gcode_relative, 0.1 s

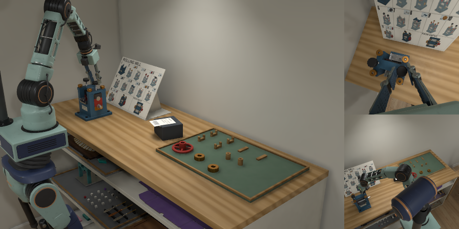R 492 360 218, 30 18 -94, 50 -87 0, 32. Base. Camera -519 -1542 830, 59 72 -36, 77 -63 -1

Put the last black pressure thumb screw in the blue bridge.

G91 G1 X0.0 Y0.0 Z0.0 A0.0 B0.0 C0.0 S42.7
